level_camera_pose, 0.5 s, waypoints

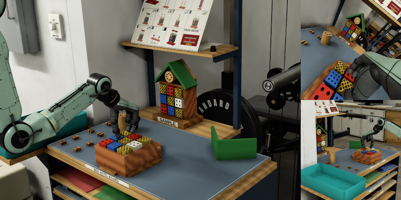R -137 622 1489, -1 100 2, 68 0 73, 48, tips 19 21 149, 31 88 149, 9 89 150, -13 51 68. Base. Camera 1473, -2 32 95, 100 6 0
R466656622499600502568500573048t500500500i500500500m500500500r500500500 B500500500

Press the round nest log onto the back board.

R462656667499600501551500586071t501489500i500513500m500513500r500497511
